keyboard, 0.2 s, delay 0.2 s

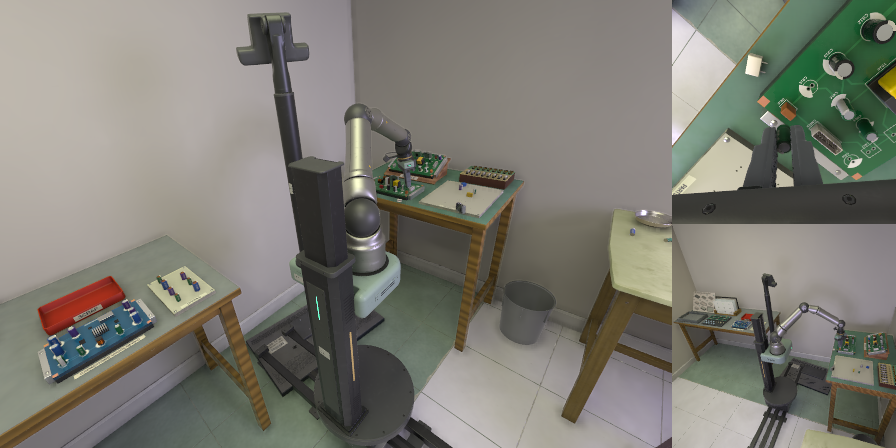R 305 543 1369, 14 99 -2, -10 4 99, 11. Base. Camera 607, -4 47 88, 100 8 0

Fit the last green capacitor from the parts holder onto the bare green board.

> a4 f5 w4 x11
